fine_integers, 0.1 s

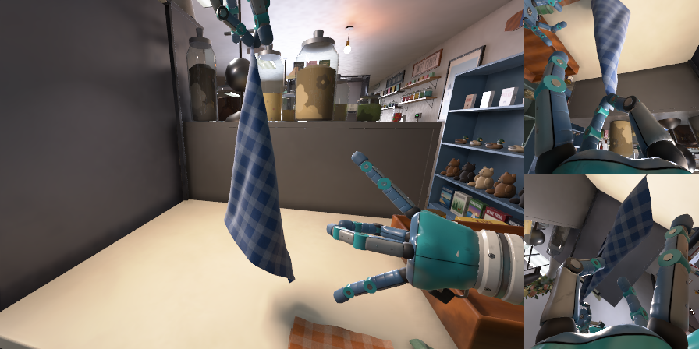R 439 -20 182, 41 91 -8, -87 42 26, 28, tips 0 -21 123, 90 0 114, 0 21 123, -96 0 109. L 488 124 438, 41 -13 -90, -44 84 -31, 0, tips 0 -1 122, 75 0 122, 0 -8 126, -83 0 119. Base. Head 14 14. Camera 167 23 321, 94 24 -25, 25 -97 0
43864,-1954,18183,-7490,15953,10569,2811,0,-2065,12293,8985,0,11393,0,2086,12302,-9592,0,10884,48823,12412,43832,-7241,26541,-3289,0,0,-64,12210,7520,0,12212,0,-791,12625,-8299,0,11884,0,0,0,2485,2496

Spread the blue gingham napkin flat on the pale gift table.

44985,-2093,18357,-8082,15790,11083,2817,0,-2067,12289,9331,0,11066,0,2009,12296,-9558,0,10917,48784,12419,43852,-7244,26539,-3294,0,0,-1378,11354,7579,0,12185,0,1864,10873,-8457,0,11743,-25,0,-1,2485,2498
